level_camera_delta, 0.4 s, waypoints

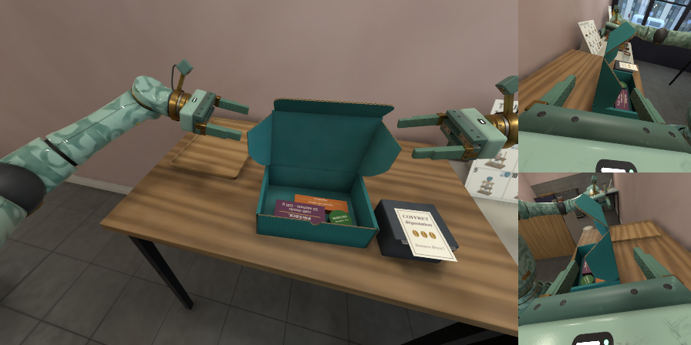R 321 237 374, -95 23 21, 20 -5 98, 100. L -44 235 438, 97 22 -10, -11 6 -99, 100. Base. Head 14 42. Camera 456, 0 67 74, 100 0 0

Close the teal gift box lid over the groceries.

R407530519502500500500 L594529489501500500500 B500500500 E500500
